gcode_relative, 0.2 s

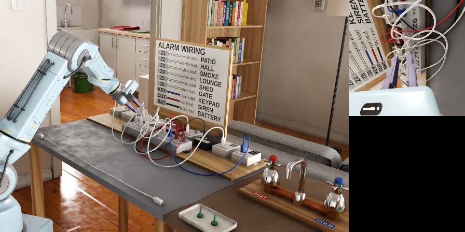R 662 -182 929, 43 -56 -71, -69 31 -66, 17. Base. Camera -759 -726 1344, 93 25 -28, 27 -96 4

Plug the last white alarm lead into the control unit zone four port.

G91 G1 X-35.0 Y-18.0 Z-0.5 A8.1 B-4.5 C-13.4 S17.0
